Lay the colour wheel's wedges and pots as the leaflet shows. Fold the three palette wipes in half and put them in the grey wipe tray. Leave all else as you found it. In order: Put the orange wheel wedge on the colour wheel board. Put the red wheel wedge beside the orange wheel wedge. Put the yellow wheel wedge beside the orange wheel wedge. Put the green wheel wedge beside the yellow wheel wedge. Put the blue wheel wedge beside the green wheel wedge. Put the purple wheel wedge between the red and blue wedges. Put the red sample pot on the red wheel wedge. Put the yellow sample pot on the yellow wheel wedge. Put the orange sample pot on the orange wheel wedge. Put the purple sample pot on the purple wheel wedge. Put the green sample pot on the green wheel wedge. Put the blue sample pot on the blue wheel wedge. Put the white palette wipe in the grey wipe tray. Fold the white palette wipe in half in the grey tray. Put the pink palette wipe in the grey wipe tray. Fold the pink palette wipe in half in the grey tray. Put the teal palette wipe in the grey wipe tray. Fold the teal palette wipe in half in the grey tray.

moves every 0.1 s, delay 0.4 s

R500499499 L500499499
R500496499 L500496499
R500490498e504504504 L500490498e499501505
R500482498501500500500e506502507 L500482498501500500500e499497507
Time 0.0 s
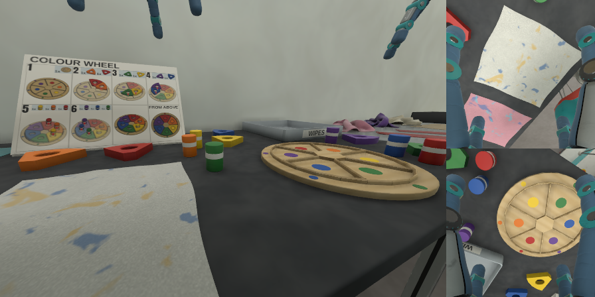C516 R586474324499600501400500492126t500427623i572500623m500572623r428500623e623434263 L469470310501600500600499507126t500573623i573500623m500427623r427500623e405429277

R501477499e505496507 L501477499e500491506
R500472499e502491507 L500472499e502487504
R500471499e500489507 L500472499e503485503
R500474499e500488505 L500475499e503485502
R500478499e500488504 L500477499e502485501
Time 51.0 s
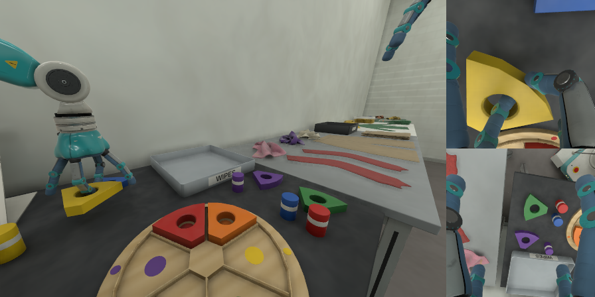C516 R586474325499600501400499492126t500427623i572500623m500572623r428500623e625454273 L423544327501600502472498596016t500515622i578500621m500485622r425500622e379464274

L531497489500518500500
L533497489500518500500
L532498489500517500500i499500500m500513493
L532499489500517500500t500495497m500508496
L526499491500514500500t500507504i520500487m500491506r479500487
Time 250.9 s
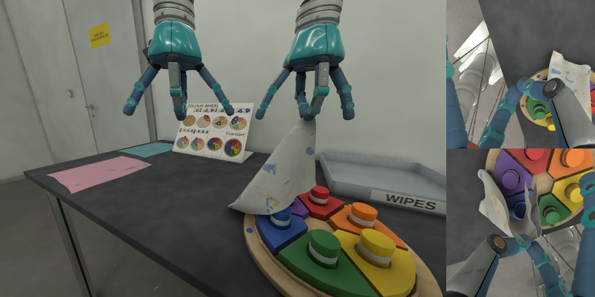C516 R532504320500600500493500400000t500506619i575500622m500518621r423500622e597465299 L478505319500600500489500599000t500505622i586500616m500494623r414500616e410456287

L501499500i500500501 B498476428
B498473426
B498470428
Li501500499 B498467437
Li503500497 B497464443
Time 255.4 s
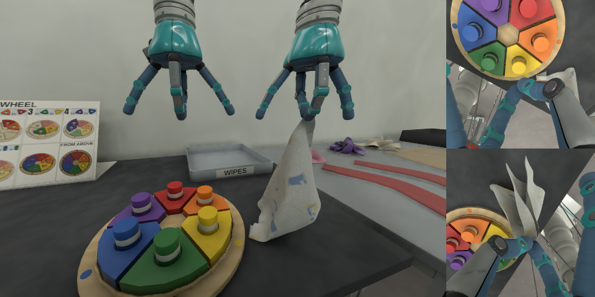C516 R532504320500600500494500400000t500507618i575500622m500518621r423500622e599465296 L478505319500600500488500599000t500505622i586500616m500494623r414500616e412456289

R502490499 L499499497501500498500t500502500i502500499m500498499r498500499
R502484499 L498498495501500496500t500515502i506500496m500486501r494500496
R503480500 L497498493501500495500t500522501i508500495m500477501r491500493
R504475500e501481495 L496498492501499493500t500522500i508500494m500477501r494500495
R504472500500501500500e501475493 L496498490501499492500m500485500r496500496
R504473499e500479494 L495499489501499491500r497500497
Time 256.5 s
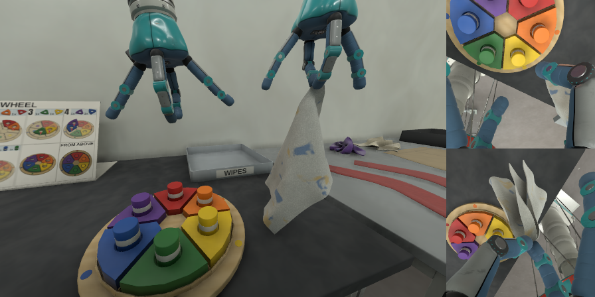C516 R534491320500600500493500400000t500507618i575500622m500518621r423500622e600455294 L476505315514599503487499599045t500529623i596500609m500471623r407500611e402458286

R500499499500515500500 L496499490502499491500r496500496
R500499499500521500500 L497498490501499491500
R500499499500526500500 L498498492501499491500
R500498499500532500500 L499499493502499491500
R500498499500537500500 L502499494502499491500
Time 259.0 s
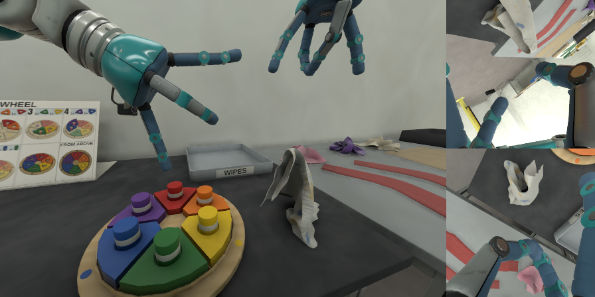C516 R535485320499600500496500600000t500511615i575500622m500516620r423500622e599437285 L491505308582553522475499597045t500529623i596500609m500471623r408500612e378484275

Rm500495500
R500499499500500500500m500495500
Rt500498500m500497500
Rt500486505i496500504m500510504r504500504
Rt500463507i488500509m500532506r512500509
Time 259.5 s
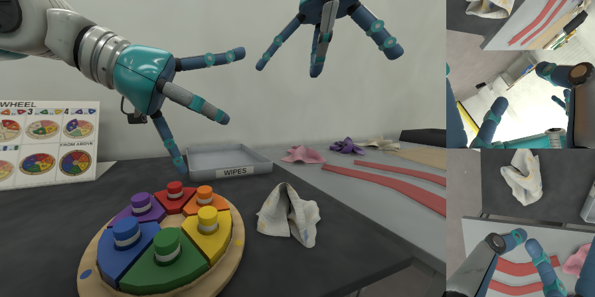C516 R535485321499600500536500593003t500499623i595500609m500516623r405500609e598435285 L493505309586545524473499596045t500529623i596500609m500471623r408500612e379489275

Rt500445504i480500513m500545504r520500513
Rt500450498i480500512m500545499r520500512
Rt500466494m500534495r514500507
R500498499t500481494m500523494
Rt500489496
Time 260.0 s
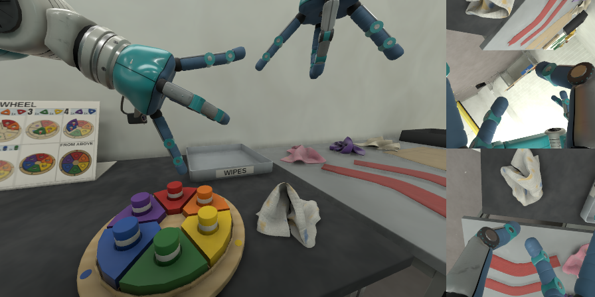C516 R535485320499600500536501593024t500484628i593500611m500521627r407500612e598435285 L493505309586545524473499596045t500529623i596500609m500471623r408500612e379489275

hold
Lt500500501r497500497
Rt500500499 Lt500508504i496500504m500492503r501500501
Lt500521504i488500509m500476504r508500506
Lt500534502i480500513m500464502r516500510
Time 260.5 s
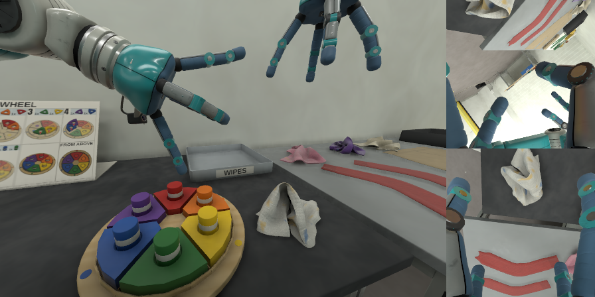C516 R535485320499600500536501593126t500429624i574500623m500570624r427500623e598435285 L493505309586545524473499596045t500529623i596500609m500471623r408500612e379489275

Lt500536497i480500511m500464497r517500509
Li486500507m500475496r513500506
Lt500513496
hold
hold
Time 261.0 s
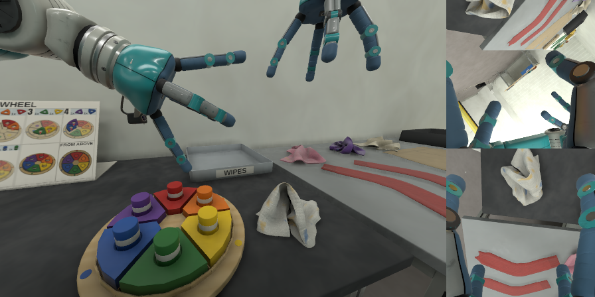C516 R535485320499600500536501593126t500428623i573500623m500573623r427500623e598435285 L493505309586545524473499596083t500548627i587500616m500452627r414500617e379489275

L497498499t500493500i493500500m500506499r506500500
L494498499500500499500t500487500i487500500m500512500r512500500
L490498499500500498500t500487500i488500500r512500500
R500499499t500505501i495500500m500496500r504500500 L486498499501500498500t500490500i489500500m500511500r511500500
R500501498500498500500t500513501i487500500m500488500r512500500 L481497499501500498500t500494500i489500500m500511500r511500500
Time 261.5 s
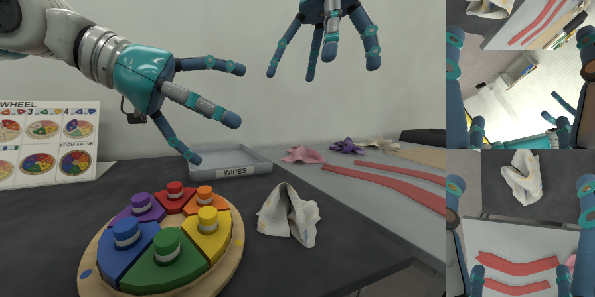C516 R535485320499600500536501593126t500428623i573500623m500573623r427500623e598435285 L493505309586545524473499596126t500573623i573500623m500427623r427500623e379489275

R500503497500496500500r512500500 L478496499501500497500t500495500i488500500m500511500r511500500
R499506497500493500500t500510499i490500499m500490499r511500499 L476497499501500496500t500495500i489500500m500511500r511500500
R498510496500490500500t500506499i490500499m500490499r511500499 L475497499500499496500t500495500i489500500m500511500r511500500
R498514494500486500500t500505500i489500500m500489500r512500500 L475496499500499496500t500493500i488500500m500511500r511500500
R498516494500484500500t500505500i488500500m500488500r513500500 L477496499501500497500t500492500i488500500m500511500r512500500
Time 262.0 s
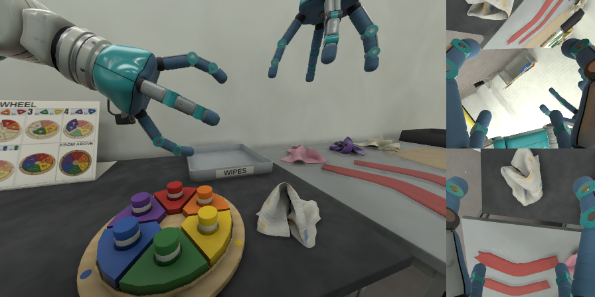C516 R535486320499600500534501594116t500436624i565500624m500565624r435500624e599436285 L486504309587542525473499596099t500557623i555500623m500445624r445500623e371489268

R498517494500483500500t500505500i487500500m500488500r513500500 L480497499501500497500t500491500i490500500m500511500r511500500
R498518493500482500500t500507500i488500500m500488500r512500500 L484497500t500491500i495500500m500505500r505500500
R498518493501482500500t500508500i489500500m500489500r505500500 L488497500500500498500t500489500i496500500m500505500r505500500
R498518493500482500500t500509500i495500500m500495500r505500500 L492498499t500497500i494500499m500506499r506500499
R498518493500482501500t500509500i496500500m500495500r504500500 Lt500488497i480500493m500522493r521500493
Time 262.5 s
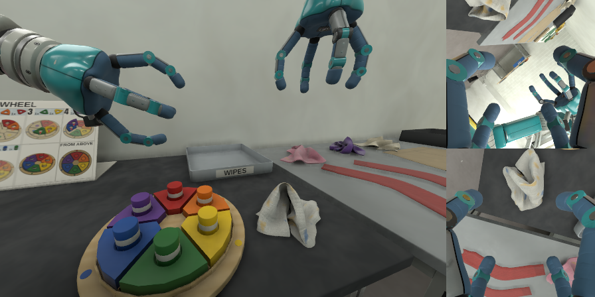C516 R534492318500600500514501599093t500445623i551500623m500551623r450500623e600439286 L474503309589537526472500596077t500549623i540500623m500459624r459500623e364490259

R497518493500482501500t500510500e501507503 Lt500497499i498500499m500502499r502500499
R498518493500482500500t500507499i487500497m500486497r512500498 Lt500488497i489500496m500512496r511500496
R498518493500482500500t500502500i499500500m500499500r501500500 Lt500501501i510500503m500490503r490500503
R498518494500482500500t500507499i491500498m500491498r510500498
R498518493500482500500t500501500i505500501m500505501r496500501 Lt500504502
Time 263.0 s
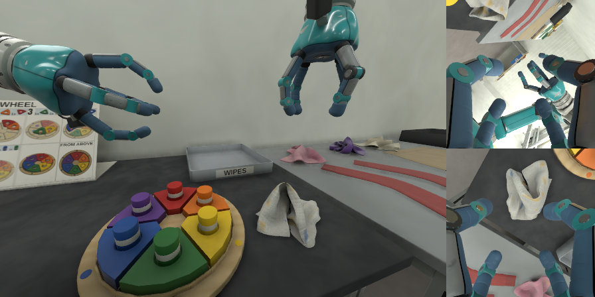C516 R533503315499600500481500598069t500457623i538500623m500539623r461500623e601444289 L468503309590534526472500596053t500537623i529500622m500471622r471500622e361492254

R497519493500482500500
R497518493501483500500
R498518493500482500500
R498518493500482500500
R498518494500483500500
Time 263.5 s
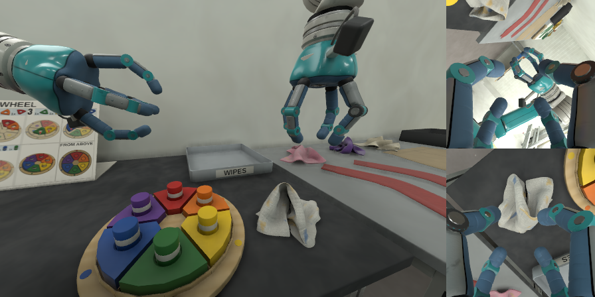C516 R532513312500600499449500586051t500466623i531500622m500531622r469500622e601449291 L468503309590534526472500596051t500533623i531500623m500469623r469500623e361492254

R498517494500484500500e497507504
R498514494500486500500
R498511495500488500500
R499508496500491500500
R500505498500494500500
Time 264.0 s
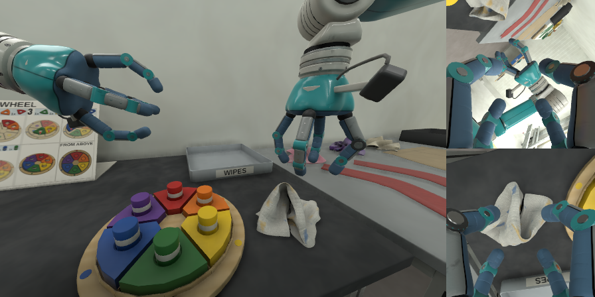C516 R530524309500600500424500565058t500464623i536500623m500536623r464500623e600455293 L468503308590534526472500596053t500533623i533500623m500467623r467500623e361492254

R500501498
L500498499
hold
hold
hold
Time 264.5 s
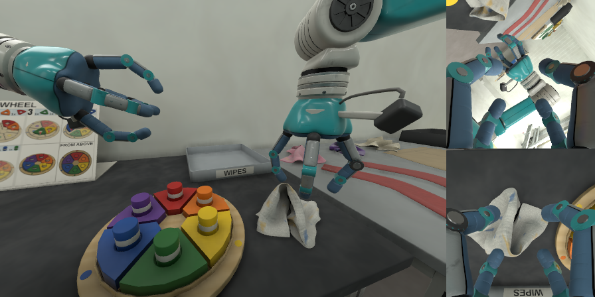C516 R530530307500600500412500548058t500464623i536500623m500536623r464500623e599458295 L468503309590534526472501596053t500533623i533500623m500467623r467500623e361492253

R498502501501498500500t500504500i496500500m500495500r505500500
R497506503501496500500
R495511504500494500500t500504500i496500500m500496500
R493515506500492500500t500506499i491500498m500491498r510500498
R492517507500491500500t500501500i498500500m500499500r501500500
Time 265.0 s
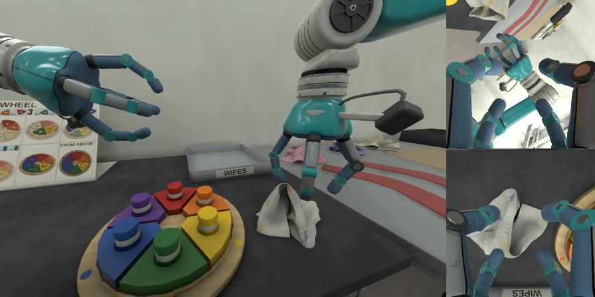C516 R530531307500600499412500548058t500464623i536500623m500536623r464500623e599458295 L468503309590534526472501596053t500533623i533500623m500467623r467500623e361492254

R491518507500490500500t500506499i491500498m500491498r509500498
R491518506501490500500t500498501i502500501m500503501r496500501
R492518506501491500500
R495517504500494500500r495500501
R497514503500497500500
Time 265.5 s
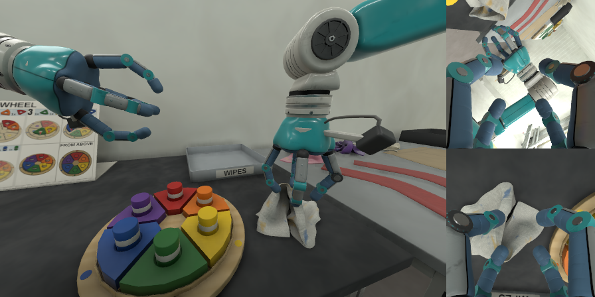C516 R527537310500600500407500537044t500471622i529500622m500528622r472500622e595463298 L468503309590534526472501596053t500533623i533500623m500467623r467500623e361492254

R499513501
R499512500
R500512499
R500512499
R500512499e499506501
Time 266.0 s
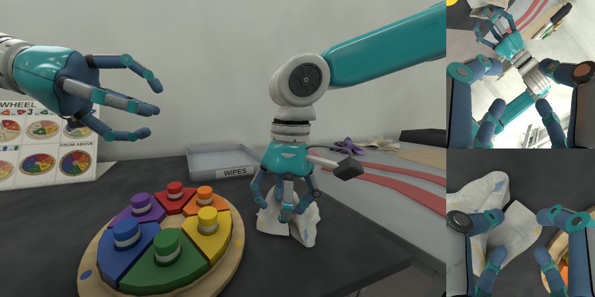C516 R523547313500600500403500524048t500469623i530500623m500530623r470500623e591470300 L468503309590534526472500596053t500533623i533500623m500467623r467500623e361492253

R500511499e498504501 Le499498500
R500508499
R500505499 L500498499501500500500
hold
hold
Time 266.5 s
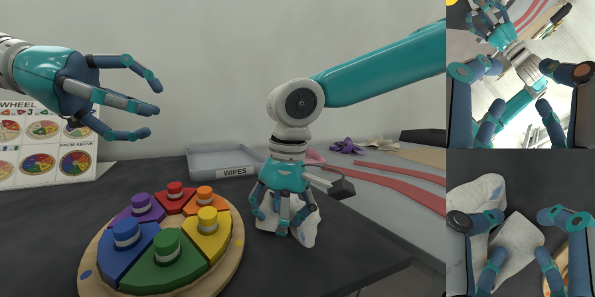C516 R523554313500600500403500524048t500469623i530500623m500531623r469500623e589474301 L468503309590534526472500596053t500533623i533500623m500467623r467500623e361492254

hold
Rr499500500
R500500500
hold
R500501499
hold
R501500499
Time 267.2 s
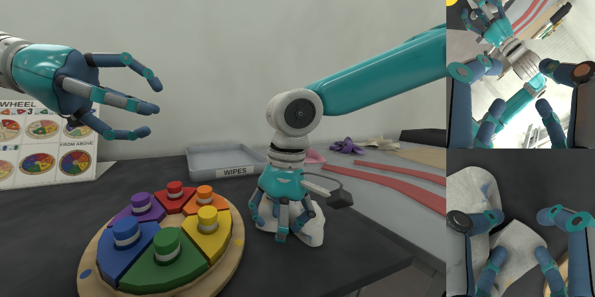C516 R523557313500600500403500524048t500469623i530500623m500531623r469500623e589475301 L468503308590534526472500596053t500533623i533500623m500467623r467500623e361491254

R500500499
R500500499
Rt500505500i496500500m500495500r505500500
hold
R500500499t500505500i496500500m500495500
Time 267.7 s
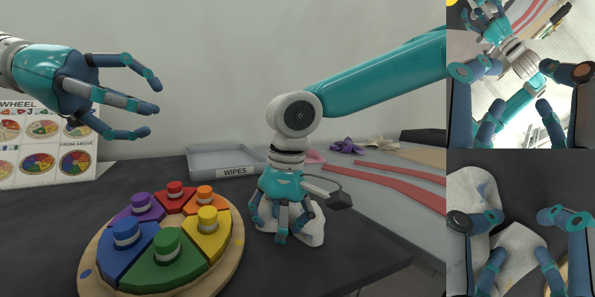C516 R523558313500600500403500524048t500469623i530500623m500531623r468500623e589476301 L468503308590534526472500596053t500533623i533500623m500467623r467500623e361491254

Rt500505500i495500500m500495500r505500500
R500500499t500505500m500495500r505500500
R500500499t500505500i495500500m500495500
Rt500505500i495500500m500495500r505500500
R500500500t500505500m500495500r505500500
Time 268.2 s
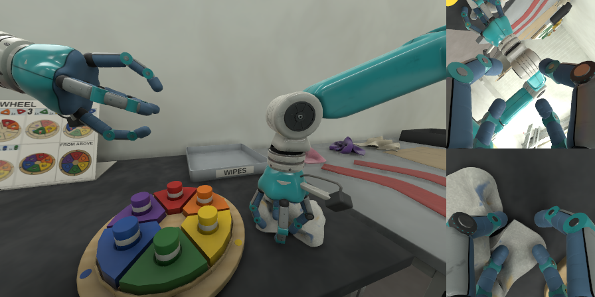C516 R523558313500600500403500524040t500474623i527500623m500527623r472500623e589476301 L468503308590534526472500596053t500533623i533500623m500467623r467500623e361491254

Rt500505500i495500500m500495500r505500500
R500500499t500505500i495500500m500494500r505500500
Rt500505500i495500500m500494500r505500500
Rt500505500i495500500m500494500r505500500
Rt500505500i495500500m500493499r505500500
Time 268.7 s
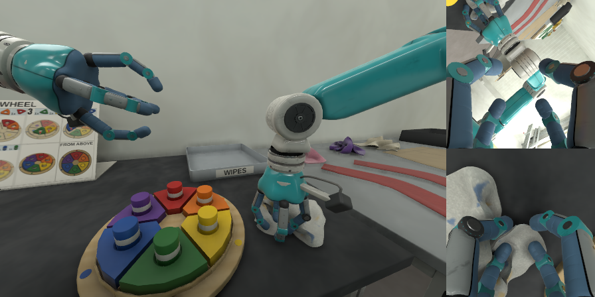C516 R523559313500600501403500524026t500481623i521500623m500520623r477500623e589476301 L468503308590534526472500596053t500533623i533500623m500467623r467500623e361491254

Rt500505500i495500500m500492499r506500500
Rt500506500i494500500m500497499r506500500
Rt500506499i493500499r507500499
Rt500507499i492500499r502500499
Rt500503498i491500498
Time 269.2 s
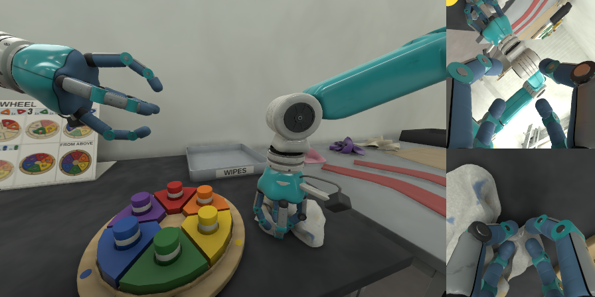C516 R523558313500600501403500524015t500488624i515500624m500516625r482500624e589476301 L468503308590534526472500596053t500533623i533500623m500467623r467500623e361491254

Rt500504498i494500497m500497499r505500498
R500500499t500510494i485500491m500488494r515500493
Rt500516490i477500485m500479488r524500487
Rt500518488i473500481m500477484r527500483
Ri474500482m500478485r525500484
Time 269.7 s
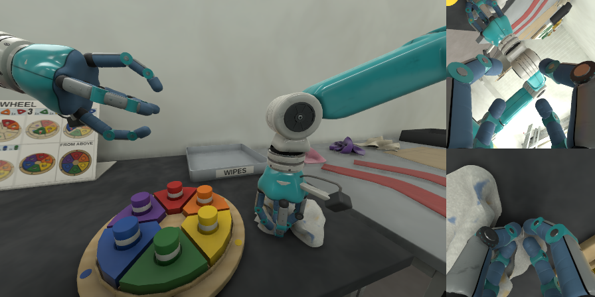C516 R523558313500600501403500524008t500492625i513500626m500513624r484500624e589476301 L468503308590534526472500596053t500533623i533500623m500467623r467500623e361491254

R500500500
hold
hold
R500500500
hold
